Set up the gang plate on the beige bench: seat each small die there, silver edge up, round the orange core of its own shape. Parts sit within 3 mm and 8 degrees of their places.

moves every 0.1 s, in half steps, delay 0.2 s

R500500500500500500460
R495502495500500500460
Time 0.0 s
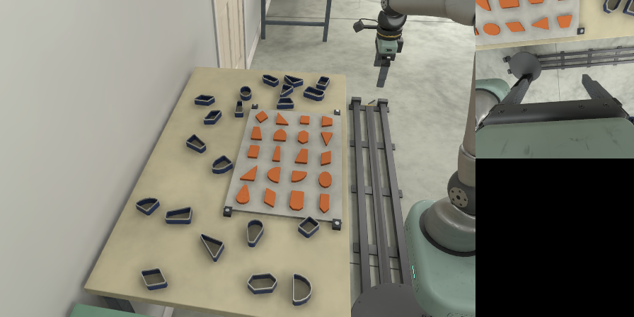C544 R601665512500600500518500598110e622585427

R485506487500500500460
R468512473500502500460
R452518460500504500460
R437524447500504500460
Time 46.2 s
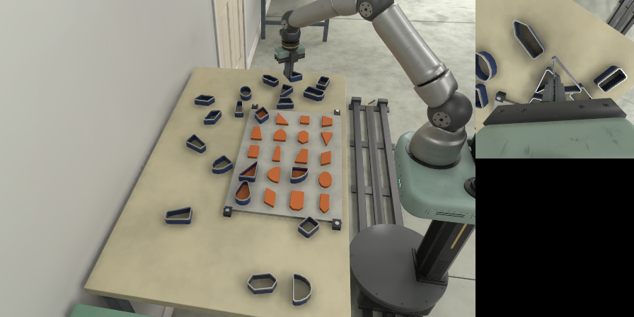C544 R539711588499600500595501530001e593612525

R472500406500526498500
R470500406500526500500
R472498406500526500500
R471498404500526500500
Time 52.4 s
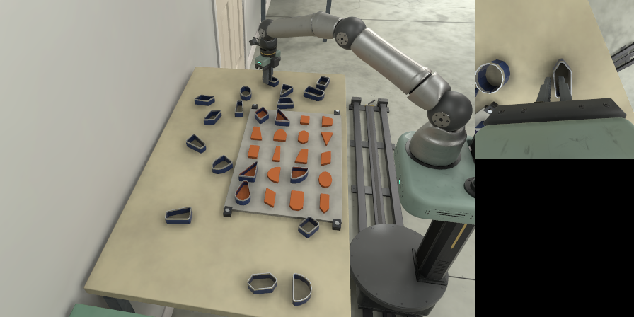C544 R520725603500600500567500574015e582643541

R500500500
hold
R500496500
R500482500
R500466498
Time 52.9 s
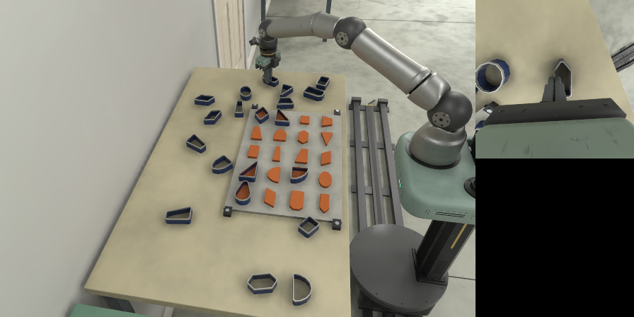C544 R520725603500600500566500575001e582643541

R504452487500496500500
R507448472500490500500
R510456447500482500500
R514470426500476498500
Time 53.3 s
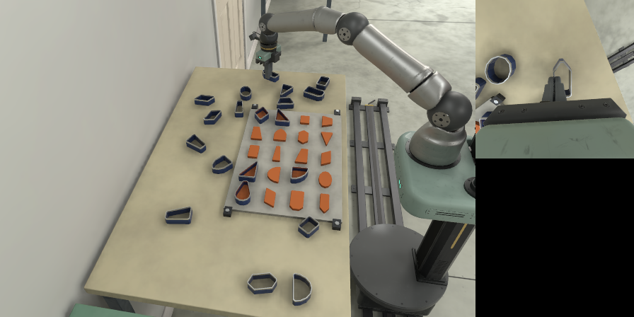C544 R521715600500600500564500577001e584635538

R519482409500470498500
R521494398500464500500e534422455
R523498396500464500500
R523498396500464500500
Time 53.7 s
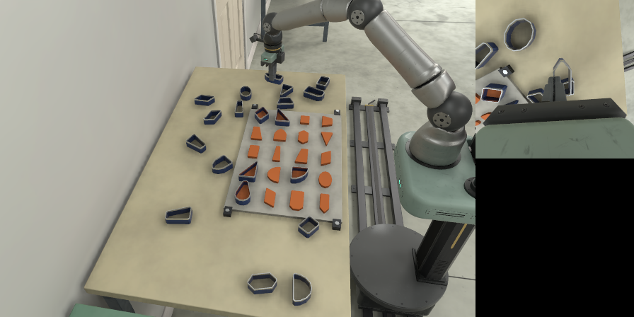C544 R525711581500600500545500590001e590617528

R522500394498464498500
R525500395498464498500
R523500398500464500500
R523498398500464500500
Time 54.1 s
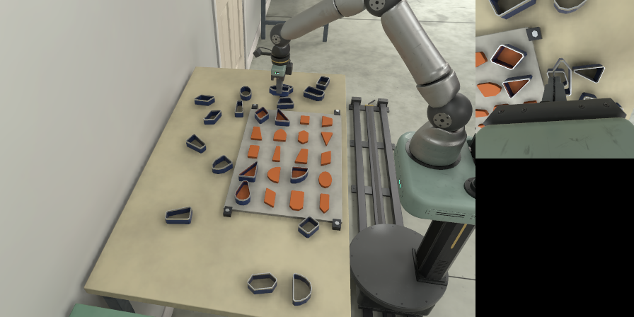C544 R530711560500600500522500598001e595608521

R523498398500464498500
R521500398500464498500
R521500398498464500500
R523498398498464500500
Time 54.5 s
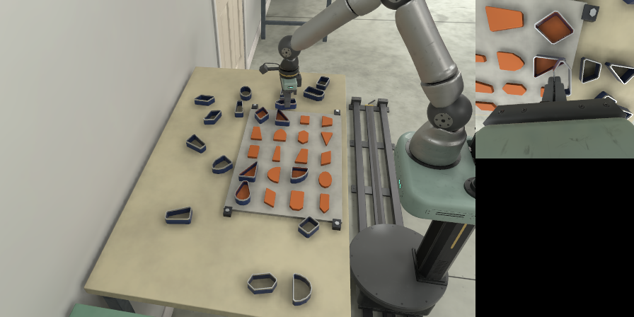C544 R535711538500600500494500600001e601599511

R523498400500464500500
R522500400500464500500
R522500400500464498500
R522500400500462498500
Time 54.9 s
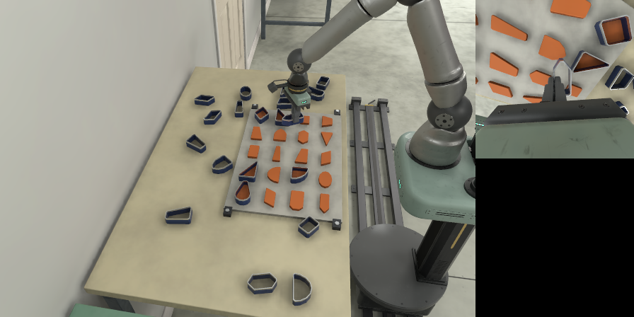C544 R541711512500600500463500593001e607592500

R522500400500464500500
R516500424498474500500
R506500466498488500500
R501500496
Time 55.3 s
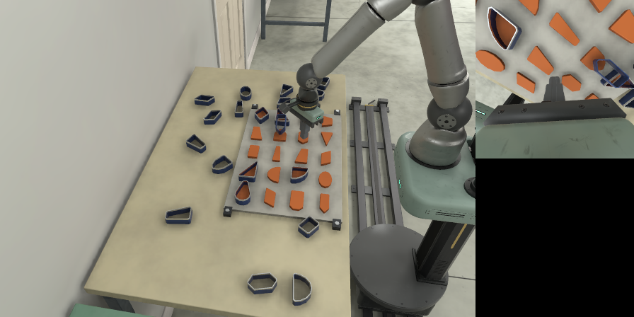C544 R545711492500600500441500580000e610589493

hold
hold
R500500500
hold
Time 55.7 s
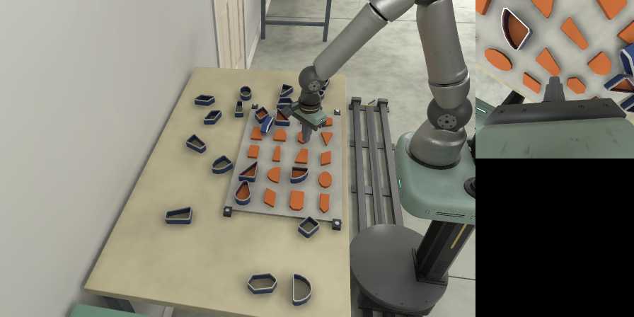C544 R545711491500600500440500580000e610589493

R500500500500500500540
R493498507500496500500
R483496516500492500500
R469498528500486500500
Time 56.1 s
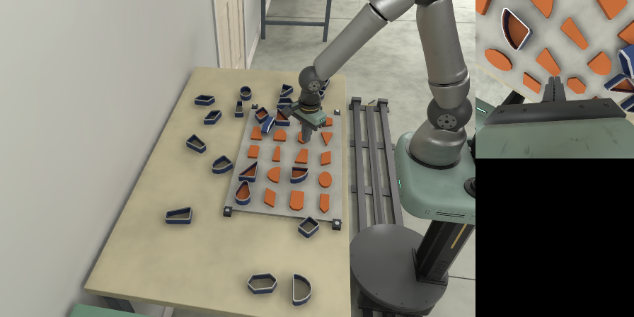C544 R545711492500600500439500579031e610589493

R455500541500480500500
R441500552500474500500
R432500558500468500500
R431502562500466500500
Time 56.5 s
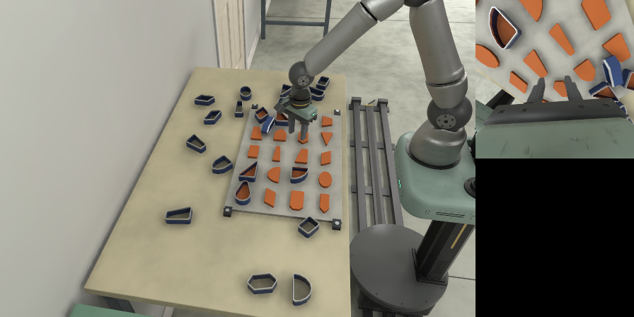C544 R535711500500600500428500569040e604593499

R431502562500468502500
R437500555502472502500
R448500547502476500500
R462498534500482500500
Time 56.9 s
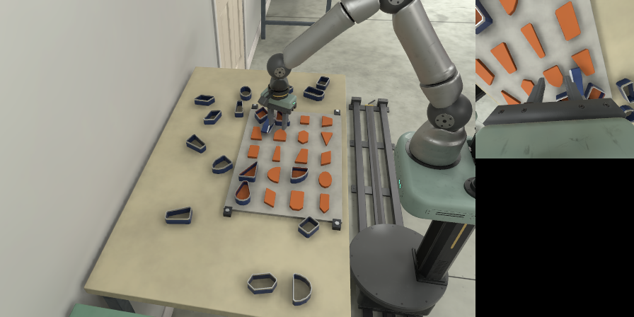C544 R522711512500600500414500552040e597599506

R474496521500490502500
R488498511500494502500
R496502503
hold
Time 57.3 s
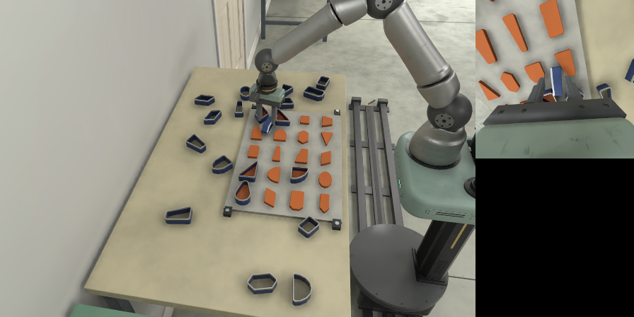C544 R514710519500600500409500540040e591605511

hold
R498518500
R498534502
R498542502
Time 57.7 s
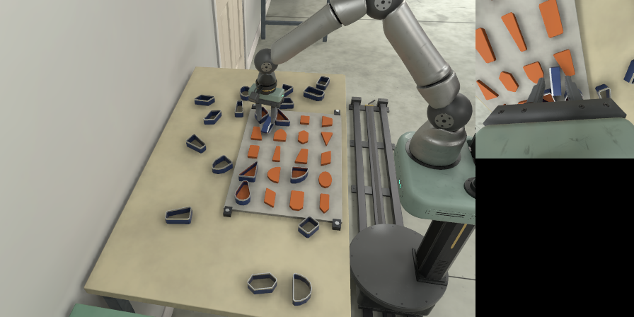C544 R514712519500600500408500540040e591606512

R500540500500498500500
R500532500
R500518500
R500508500
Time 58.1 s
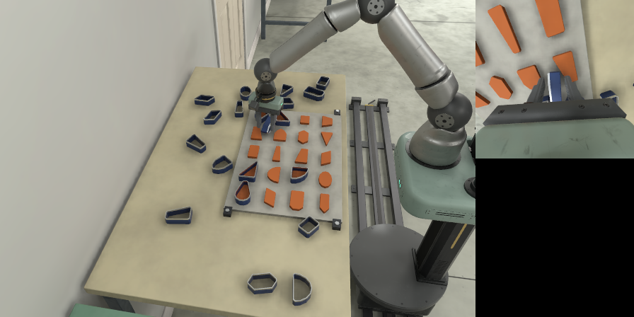C544 R514720519500600500408500539040e587610513

hold
hold
R500500500500500500460
R500500500
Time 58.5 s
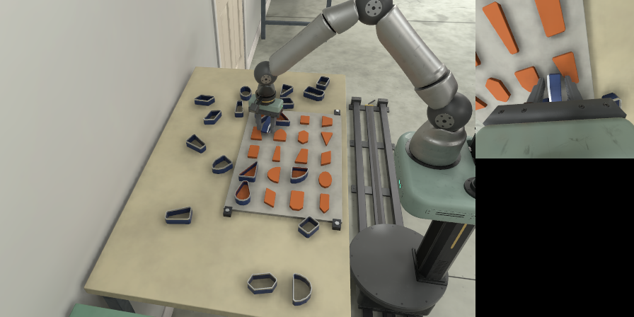C544 R514721519500600500408500540040e587610514

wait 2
R500498500
R500486500
R500470500
R500464500
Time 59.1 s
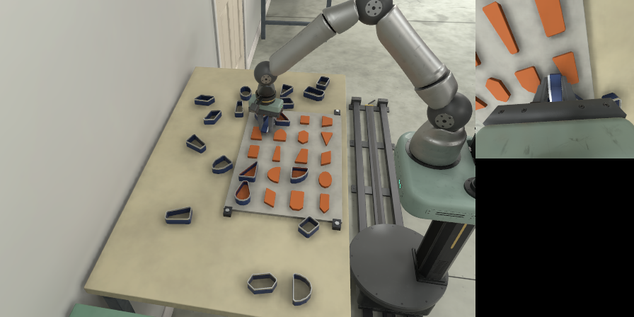C544 R514721519500600500408500539024e587610514

R498466500500502500500
R488468500500504500500
R475472499500508500500
R453484497502516500500
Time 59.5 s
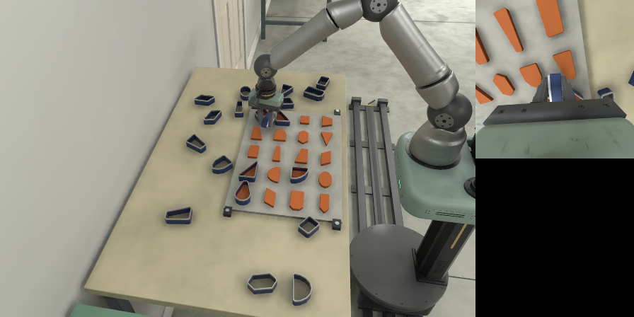C544 R513715519500600500408500540024e590607512

R434496496502524500500
R418502497500528500500
R412500497500532500500
R407500495500532500500
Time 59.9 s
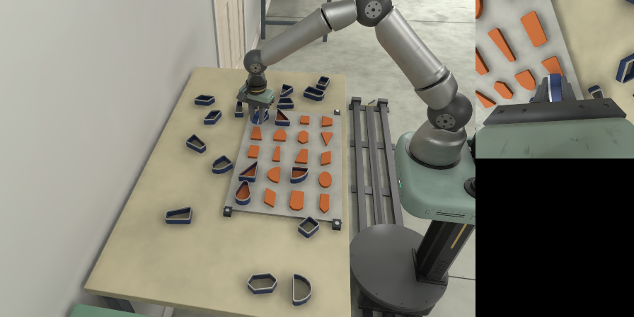C544 R501711518500600500415500553024e581615510

R410502497500532500500
R420506499500528502500
R433512499500524502500
R451518497500516502500
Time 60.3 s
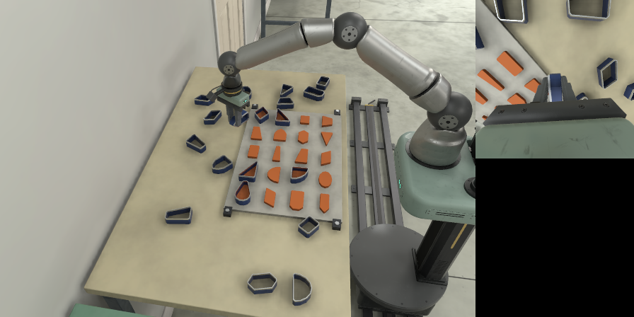C544 R482711518501600500431501572024e566631506

R469526500502510502500
R486526501
R496524501500502500500
R500518500
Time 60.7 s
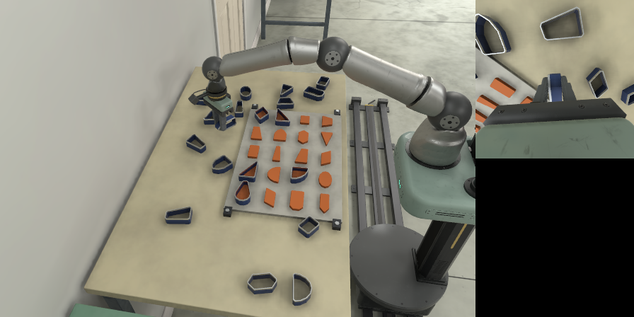C544 R473715517500600500439500579024e561642504

R500510500
R500504500
hold
hold
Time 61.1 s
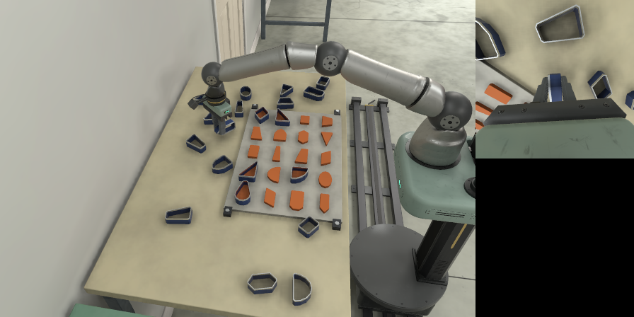C544 R472719517500600500440500580024e560644504

hold
R500506500
R500514500
R502516500
R502514500
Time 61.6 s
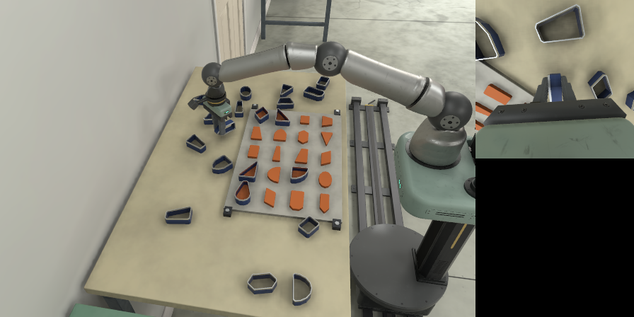C544 R472720517500600500440500580024e560645504

R500514500
R498512500
R500506500
hold
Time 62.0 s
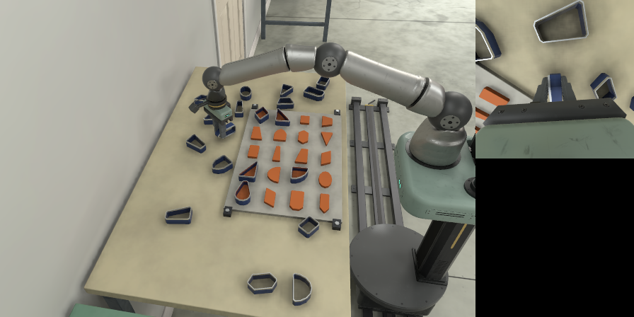C544 R472723517500600500440500580024e559645504

hold
hold
R500502500500500500516
hold
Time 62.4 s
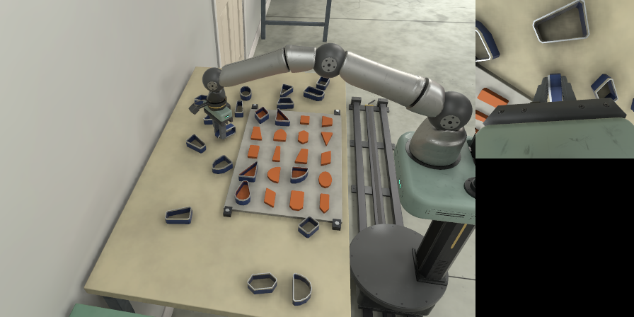C544 R472724517500600500439500580024e559646504

hold
hold
R500486500
R500462500
R500448500500502502500
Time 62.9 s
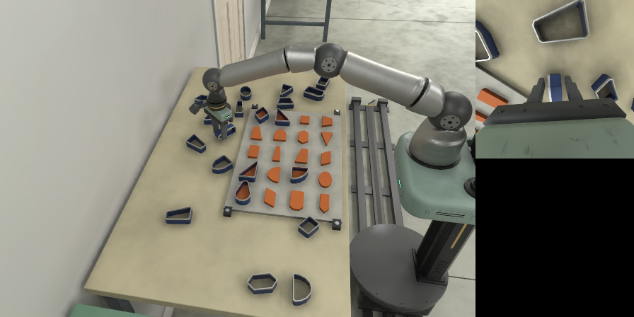C544 R472724517500600500439500580040e559645504

R502452500503508504500
R504468499505518505540
R506482497507526507540
R507490497510530508540
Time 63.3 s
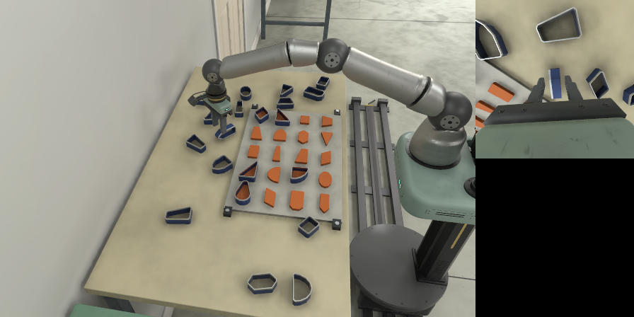C544 R472715517499600501442498581040e561640504

R507492497510532510511
R506494499508532511500
R506494499508530511500
R508494498509530513500
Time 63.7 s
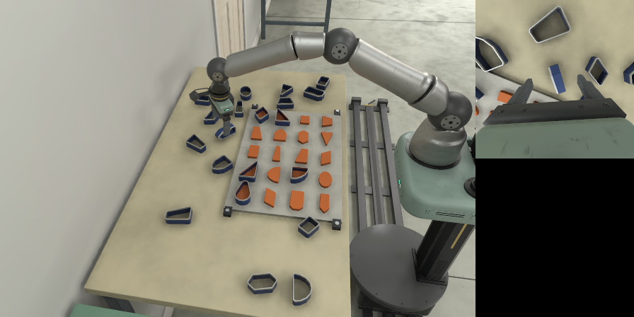C544 R474712517493599510465488593090e565630499

R507494497507530515500
R506494497507530513500
R506496499507532513500
R507496497507530515500
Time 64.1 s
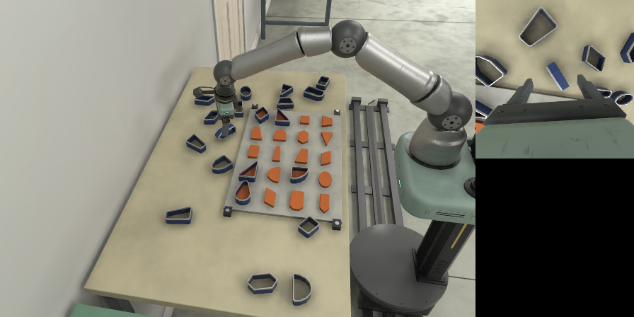C544 R475711516486597518489481597090e568623494

R507496497505530517500e514476477
R506496497505530517500
R508498498505530517500
R507498497505528517500
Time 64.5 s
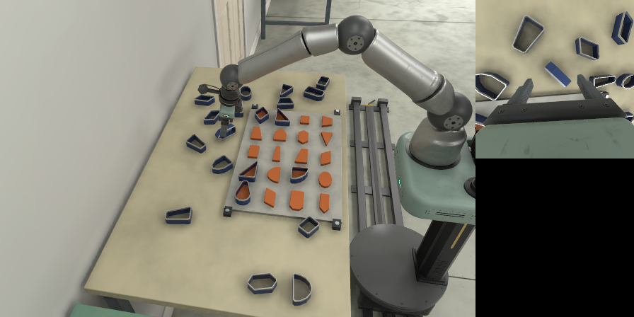C544 R477710516480595525511477597090e571619490

R507498497503528518500
R506500497504528520500
R506500499504528522500
R508502498504528522500
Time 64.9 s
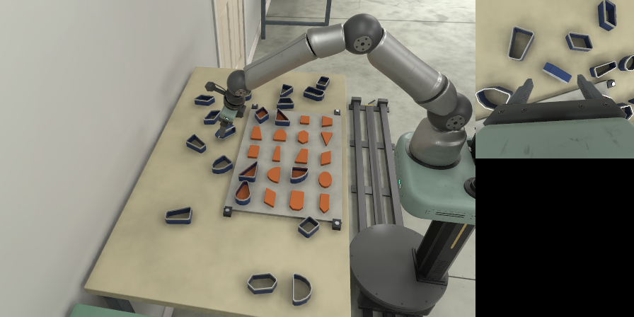C544 R479710515473590534539477589090e573614480

R507504497502528522500
R506504497502526522500
R506506499503526524500
R507508497503526524500
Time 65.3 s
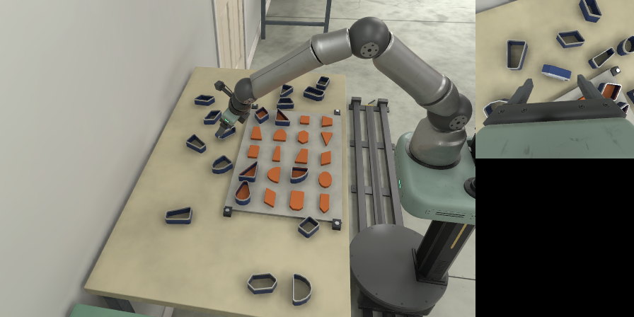C544 R480710515468585542558483580090e574613473

R507510497503526526500
R506516497502520522500
R504520497501514516500
R502520502502508510500
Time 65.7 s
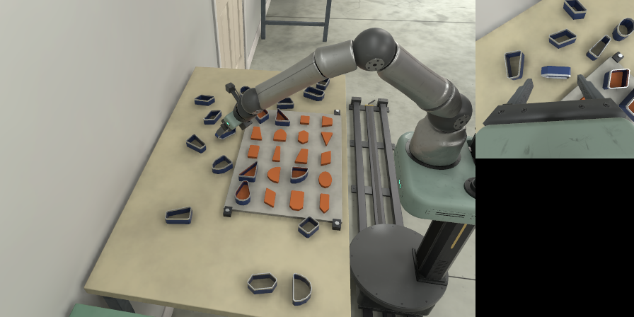C544 R481712514462577550575494566090e575616460

R500514500
hold
R500502500
hold
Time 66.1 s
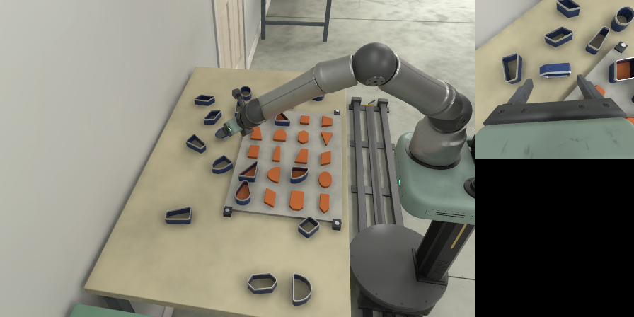C544 R482716514459574554579500561090e573620452

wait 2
R495512507498502500500
R489526516498504500500
R482534524
R480534524
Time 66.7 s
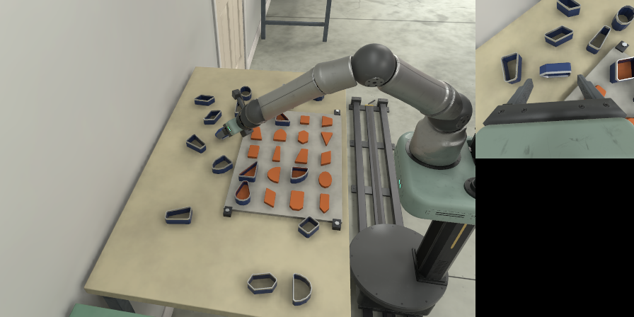C544 R481718515459574554580500560090e571622454

R485526519
R492516512
R497506505
hold
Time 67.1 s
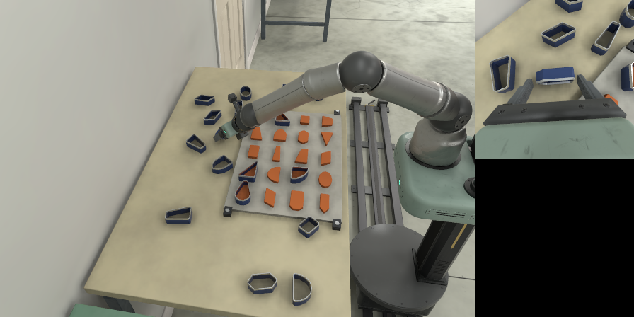C544 R478724520460574554580500560090e567627457

hold
R500500500500500500460
R500500500500500500460
R500500500500500500460
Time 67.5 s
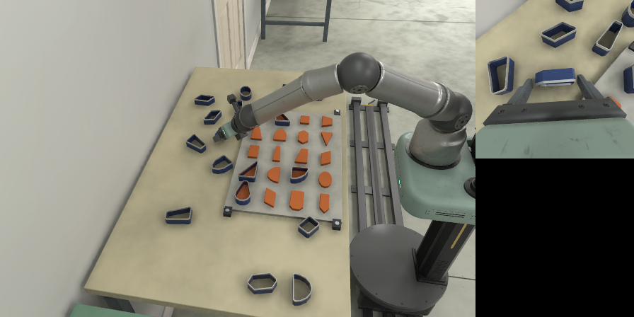C544 R477725520460574554580500560090e567628457

R500500500500500500490
R500488500500500500490
R500470500500500500490
R500456500
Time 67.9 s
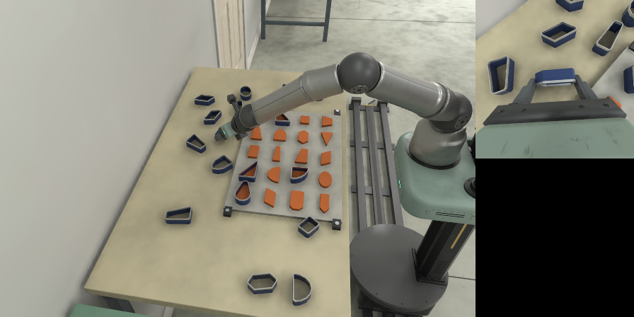C544 R477724520460574554580500560076e567627457

R500452500
R503456495500500498500
R510464488495498497500
R522476475490494492500
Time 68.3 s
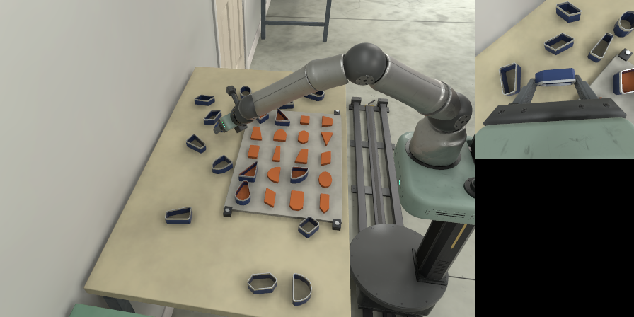C544 R478715520460574554580500560076e570622458

R534488463485490487500
R544496451481488483500
R550496442476486480500
R555496434473484477500
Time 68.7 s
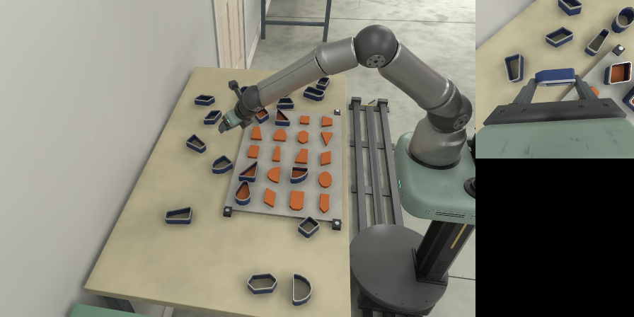C544 R483711513463581545577500564076e575614463

R557496434475484476500
R556496432475484474500
R556496432477484474500
R557498434477484474500
